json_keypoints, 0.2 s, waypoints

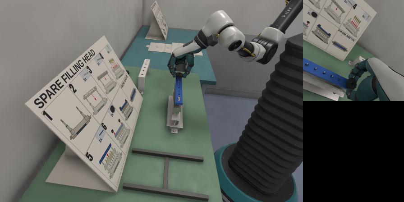R 561 -331 135, 2 1 -100, 62 -79 1, 22, tips 14 26 124, 24 64 125, 6 64 125, -10 41 57, -22 41 52. Base. Camera 1064 105 470, -52 -62 -59, -79 61 6
{"arm": {"points": [559.4, -331.7, 254.7, 548.3, -314.3, 134.6, 574.6, -347.7, 134.8], "thumb": [13.8, 26.2, 123.9], "index": [24.0, 63.7, 125.3], "middle": [6.3, 63.6, 124.8], "ring": [-9.8, 41.4, 56.8], "little": [-21.5, 40.5, 51.7]}, "base": [0.0, 0.0, 0.000]}

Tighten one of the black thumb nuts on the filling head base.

{"arm": {"points": [560.8, -329.1, 255.7, 567.8, -317.2, 135.7, 556.4, -342.2, 135.7], "thumb": [17.9, 38.4, 120.8], "index": [22.7, 56.9, 123.7], "middle": [5.8, 56.9, 122.1], "ring": [-9.8, 42.3, 56.0], "little": [-21.3, 41.0, 51.3]}, "base": [0.2, 0.1, 0.000]}
